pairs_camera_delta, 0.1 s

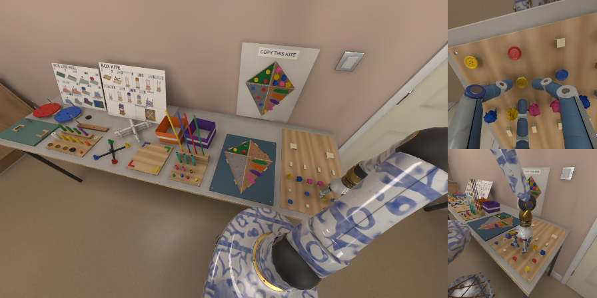R 512 227 733, -1 60 80, -56 -67 49, 38, tips 0 -27 146, 23 14 147, -23 13 146. Base. Camera 1520, 0 -60 -80

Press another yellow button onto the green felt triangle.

position x=+0 y=+0 z=+0 rotation rx=-0.1 ry=+0.2 rz=-0.1 grip=+1 thumb thumb_x=+0 thumb_y=+0 thumb_z=+0 index index_x=+0 index_y=+0 index_z=+0 middle middle_x=+0 middle_y=+0 middle_z=+0 | base forward=+0 left=+0 turn_left=+0.0
